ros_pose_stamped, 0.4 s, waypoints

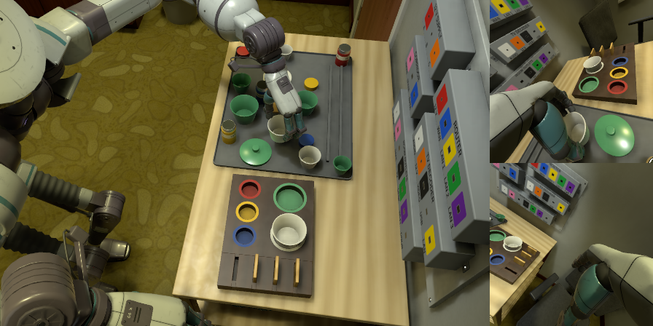R 576 -395 321, 0 0 -100, 100 0 0, 119, tips 21 -14 152, 30 130 154, 6 130 155. L 733 220 111, -1 0 -100, -70 71 1, 68, tips 22 -10 154, 34 -98 154, 9 -99 155. Base. Camera 728 -524 1060, -7 54 -84, 99 12 -1
right_pose: {position: {x: 0.5759, y: -0.3953, z: 0.3207}, orientation: {x: 0.707, y: 0.707, z: -0.001, w: 0.000}}
right_gripper: {position: 0.1190}
right_thumb: {thumb_x: 0.0213, thumb_y: -0.0135, thumb_z: 0.1519}
right_index: {index_x: 0.0300, index_y: 0.1296, index_z: 0.1536}
right_middle: {middle_x: 0.0057, middle_y: 0.1302, middle_z: 0.1545}
left_pose: {position: {x: 0.7332, y: 0.2204, z: 0.1106}, orientation: {x: 0.380, y: -0.925, z: -0.001, w: 0.003}}
left_gripper: {position: 0.0682}
left_thumb: {thumb_x: 0.0218, thumb_y: -0.0097, thumb_z: 0.1535}
left_index: {index_x: 0.0339, index_y: -0.0977, index_z: 0.1543}
left_middle: {middle_x: 0.0086, middle_y: -0.0990, middle_z: 0.1548}
base: {forward: 0.0000, left: 0.0000, turn_left: 0.000}

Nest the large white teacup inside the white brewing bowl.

right_pose: {position: {x: 0.5758, y: -0.3951, z: 0.3208}, orientation: {x: 0.707, y: 0.707, z: 0.000, w: 0.000}}
left_pose: {position: {x: 0.7546, y: 0.0759, z: 0.1284}, orientation: {x: 0.380, y: -0.925, z: -0.001, w: 0.002}}
left_gripper: {position: 0.0533}
left_thumb: {thumb_x: 0.0218, thumb_y: -0.0187, thumb_z: 0.1533}
left_index: {index_x: 0.0336, index_y: -0.0938, index_z: 0.1540}
left_middle: {middle_x: 0.0086, middle_y: -0.0927, middle_z: 0.1538}
base: {forward: 0.0001, left: 0.0002, turn_left: 0.000}
